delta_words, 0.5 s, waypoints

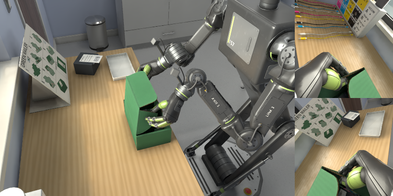R -60 669 849, -60 54 -59, -47 36 80, 2, tips 12 34 124, 22 49 125, 4 54 127, -13 54 124, -28 49 109. L -2 668 646, -81 55 20, -1 -35 94, 2, tips 11 -38 124, 20 -53 126, 5 -57 126, -13 -57 124, -28 -51 109. Base. Camera 1641, -1 66 75, 100 1 0

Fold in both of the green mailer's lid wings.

R right 37 down 49 away 3 tipnear 3 cw 1 tipright 3 close 2t507523492i498494498m500492497r502488494l500500500 L right 34 down 46 away 17 tipaway 4 tipright 1 close 2t509481493i500510496m500507497r501510495l500500500 B500500500
